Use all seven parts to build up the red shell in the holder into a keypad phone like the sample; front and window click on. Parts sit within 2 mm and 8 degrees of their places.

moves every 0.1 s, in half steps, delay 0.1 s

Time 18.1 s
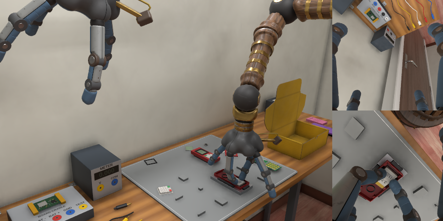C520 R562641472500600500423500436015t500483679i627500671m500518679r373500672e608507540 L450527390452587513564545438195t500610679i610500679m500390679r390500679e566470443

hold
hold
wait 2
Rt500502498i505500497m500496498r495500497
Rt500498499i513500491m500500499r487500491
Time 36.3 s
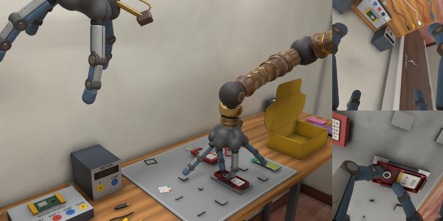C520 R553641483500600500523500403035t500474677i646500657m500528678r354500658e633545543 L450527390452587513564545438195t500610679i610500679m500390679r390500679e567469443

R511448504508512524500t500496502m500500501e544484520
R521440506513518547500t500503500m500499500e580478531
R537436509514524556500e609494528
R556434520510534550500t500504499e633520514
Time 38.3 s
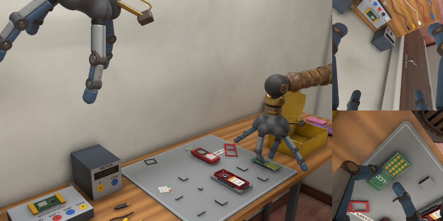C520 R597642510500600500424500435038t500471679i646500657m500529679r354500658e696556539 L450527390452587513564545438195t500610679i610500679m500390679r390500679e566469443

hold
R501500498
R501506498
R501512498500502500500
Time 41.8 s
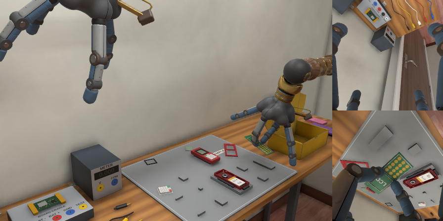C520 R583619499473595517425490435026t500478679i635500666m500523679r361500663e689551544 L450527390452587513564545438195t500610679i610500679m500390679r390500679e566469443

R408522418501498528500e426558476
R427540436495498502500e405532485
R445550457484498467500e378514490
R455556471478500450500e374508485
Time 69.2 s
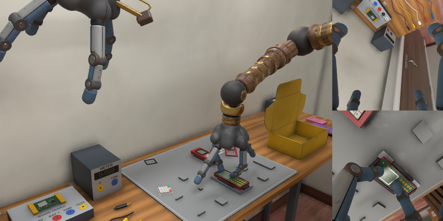C520 R554641482500600500564500423028t500476679i645500658m500524679r354500658e630536545 L450527390452587513564545438195t500610679i610500679m500390679r390500679e567469443

R501478498
R501484498
hold
hold
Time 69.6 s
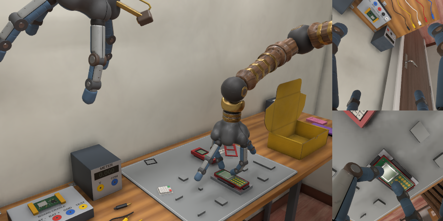C520 R554638482500600500564500423029t500476679i645500658m500525679r354500658e630535545 L450527390452587513564545438195t500610679i610500679m500390679r390500679e567469443

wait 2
R499478496502508507500t500498500m500501500
R498458495505516515500
R492450493508524532500
R485452488510530550500
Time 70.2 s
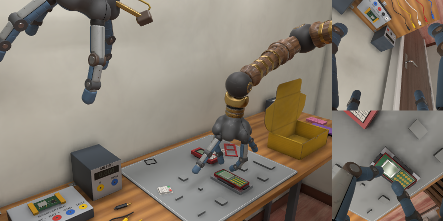C520 R553632482492600503557507418032t500474679i646500658m500525679r354500658e633534546 L450527390452587513564545438195t500610679i610500679m500390679r390500679e567469443

R472450484505540557500
R445448476491556554500
R419452471476570544500
R403468468463578531500
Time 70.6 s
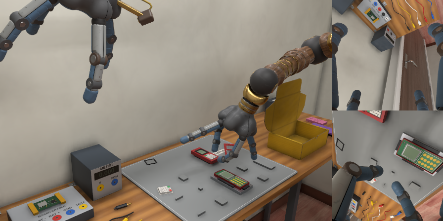C520 R542620479456589511517520403032t500474679i646500658m500526679r354500658e645545546 L450527390452587513564545438195t500610679i610500679m500390679r390500679e567469443

R395486467455580520500
R393502466450580516500
R396520465448582513500
R401540467450582510500e447588394
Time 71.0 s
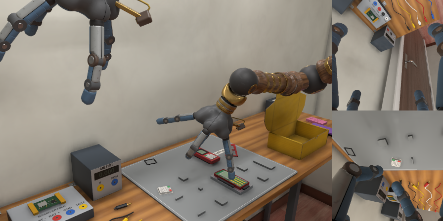C520 R519618472450586509457484411032t500474679i646500658m500526679r354500658e639570529 L449527390452587513564545438195t500610679i610500679m500390679r390500679e566469443

R415552472456572497500e430544417
R441550481471552475500e400474466
R462544488479536458500e379428493
R469538493483532453500e384434475
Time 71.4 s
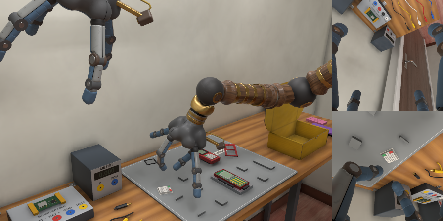C520 R503629468465593506418472449032t500474679i646500658m500526679r354500658e622578513 L450527390452587513564545438195t500610679i610500679m500390679r390500679e567469443

R477542492487530453500e397458450
R484544490490526456500
R492538493495518473500
R499528497499510491500
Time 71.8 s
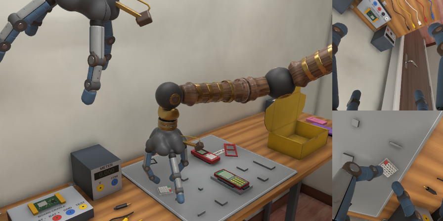C520 R499639466499600500405499470032t500474679i646500658m500526679r354500658e599567505 L449527390452587513564545438195t500610679i610500679m500390679r390500679e567469443

R504516501
hold
hold
hold
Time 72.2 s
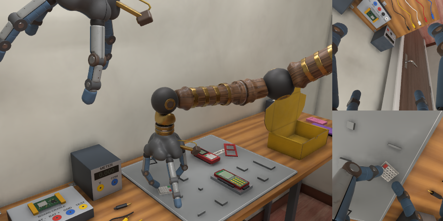C520 R499642466500600500404500473032t500474679i646500658m500526679r354500658e597567502 L450527390452587514564545438195t500610679i610500679m500390679r390500679e567469443

hold
hold
R503506499
R503514499
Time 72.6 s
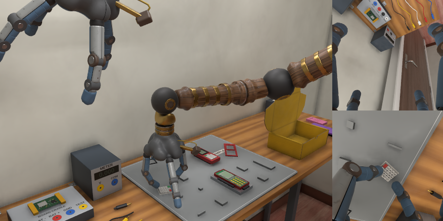C520 R499642466500600500404500473032t500474679i646500658m500526679r354500658e597567502 L450527390452587513564545438195t500610679i610500679m500390679r390500679e567469443

R503512499
R503506499
hold
R501500498
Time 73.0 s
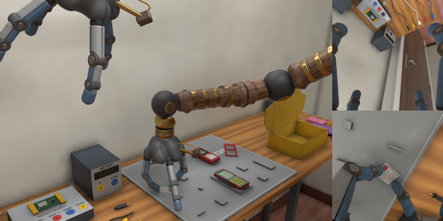C520 R499645466500600500404500473032t500474679i646500658m500526679r354500658e598568501 L450527390452587514564545438195t500610679i610500679m500390679r390500679e567469443

hold
hold
R503498499
hold
R504500499
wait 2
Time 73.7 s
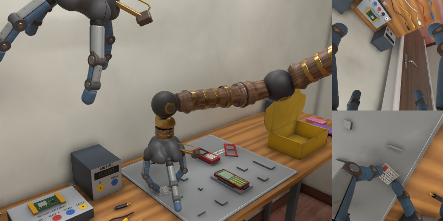C520 R499645466500600500404500473032t500474679i646500658m500526679r354500658e598568501 L450527390452587514564545438195t500610679i610500679m500390679r390500679e567469443

hold
Rt500505500m500495500
hold
R502496501t500505500
Rt500505500m500495500
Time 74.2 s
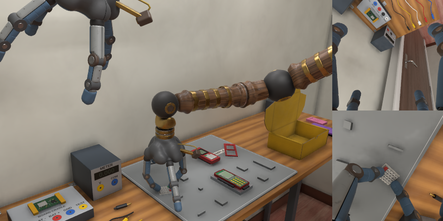C520 R500645466500600500404500473024t500478679i646500658m500522679r354500658e598568501 L450527390452587514564545438195t500610679i610500679m500390679r390500679e567469443

R503498499t500501500m500499500
Rt500502498i497500503m500496498r502500502
Rt500502498i494500505r504500503
Ri493500506r505500504
Ri493500505r504500503
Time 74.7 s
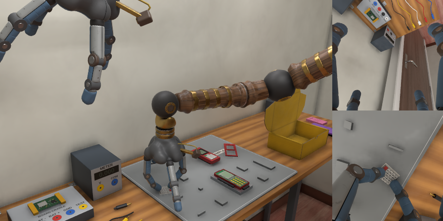C520 R500645466500600500404500473022t500479679i643500660m500521679r356500659e598568501 L450527390452587514564545438195t500610679i610500679m500390679r390500679e567469443

Ri494500504r506500505
Ri496500503r506500505
hold
Ri499500501r502500501
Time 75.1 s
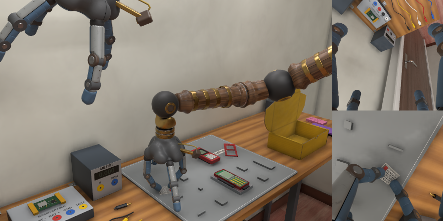C520 R500645466500600500404500473022t500479679i636500665m500520679r362500665e598568501 L450527390452587514564545438195t500610679i610500679m500390679r390500679e567469443

hold
hold
Ri499500501r501500500
hold
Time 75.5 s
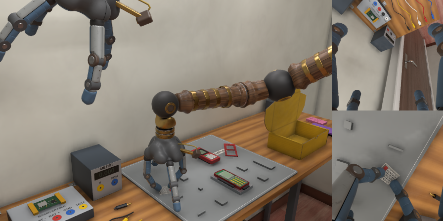C520 R500645466500600500404500473022t500479679i635500666m500520679r366500666e598568501 L450527390452587514564545438195t500610679i610500679m500390679r390500679e567469443

R503496499
R503492499
R502480501500496500500
R504464499501490504500
R511456500503484520500e532502535
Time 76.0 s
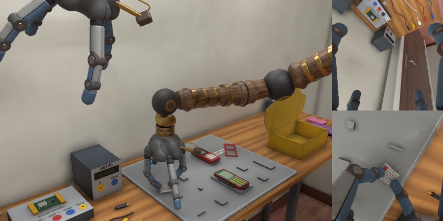C520 R500642466500600500404500470022t500479679i634500667m500520679r366500666e598568502 L450527390452587514564545438195t500610679i610500679m500390679r390500679e567469443

R516456502508480537500e567518551
R523458502509478546500
R530460500513474547500e601550532
R535460502519470549500e614562515
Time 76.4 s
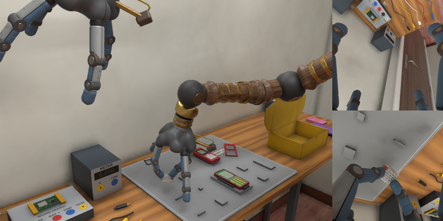C520 R502634467476597504412480458022t500479679i634500667m500520679r366500666e611572512 L450527390452587514564545438195t500610679i610500679m500390679r390500679e567469443

R544456501523464542500
R569446503531446520500
R593446508543432498500
R607462511546426489500e532406594
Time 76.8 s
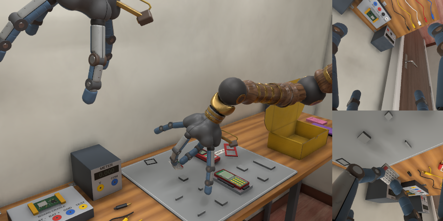C520 R514621468448585508443472423022t500479679i634500667m500520679r366500666e634578520 L450527390452587514564545438195t500610679i610500679m500390679r390500679e566469443

R611480510548424485500
R612494513548424483500
R612508513545424480500
R611526510540424476500
